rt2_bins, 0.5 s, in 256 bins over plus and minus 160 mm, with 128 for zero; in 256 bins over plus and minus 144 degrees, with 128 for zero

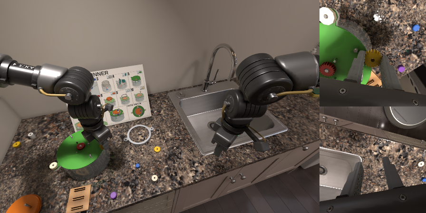R 430 -159 212, 0 0 -100, -79 61 0, 35. L 434 277 144, 1 0 -100, -52 -86 0, 28. Base. Camera 132 10 671, 72 9 -69, 13 -99 0

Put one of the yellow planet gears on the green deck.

0 128 128 128 128 128 128 173 103 201 128 128 128 139 255 128 128 128
